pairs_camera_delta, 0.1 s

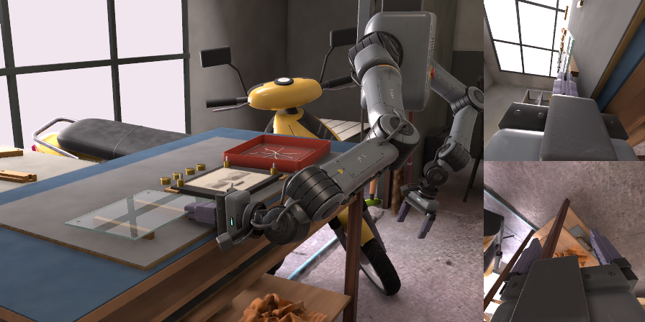R 579 225 1815, -27 90 35, 43 44 -79, 94. L -97 99 1063, -85 -8 52, 5 97 23, 3. Base. Camera 1260, 0 -97 -25

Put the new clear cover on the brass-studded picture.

R: position x=+0 y=+0 z=+0 | L: position x=+2 y=-31 z=-4 rotation rx=+0.5 ry=-0.3 rz=+1.0 grip=-3 | base forward=+0 left=+0 turn_left=+0.0
